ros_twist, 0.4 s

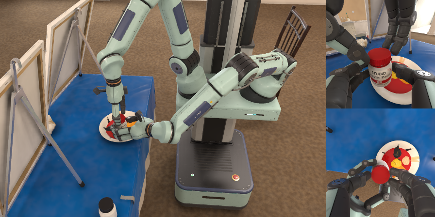R 350 -501 159, 0 1 -100, -99 -11 0, 46, tips 0 -36 176, 15 33 178, -15 33 178. L 353 -496 105, -47 -80 -37, -86 50 0, 51, tips 0 37 176, 15 -36 178, -15 -37 178. Camera 1223 -240 969, -75 -6 -65, -7 100 0

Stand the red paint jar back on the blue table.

right_twist: {linear: {x: -0.014, y: 0.014, z: 0.129}, angular: {x: -0.10, y: -0.13, z: 0.00}}
right_gripper: {position: 0.076}
right_thumb: {thumb_x: 0.000, thumb_y: -0.037, thumb_z: 0.000}
right_index: {index_x: 0.000, index_y: 0.038, index_z: 0.000}
right_middle: {middle_x: 0.000, middle_y: 0.036, middle_z: 0.000}
left_twist: {linear: {x: 0.002, y: -0.001, z: 0.000}, angular: {x: 0.00, y: 0.00, z: 0.00}}
left_gripper: {position: 0.037}
left_thumb: {thumb_x: 0.000, thumb_y: 0.000, thumb_z: 0.000}
left_index: {index_x: 0.000, index_y: 0.000, index_z: 0.000}
left_middle: {middle_x: 0.000, middle_y: 0.000, middle_z: 0.000}
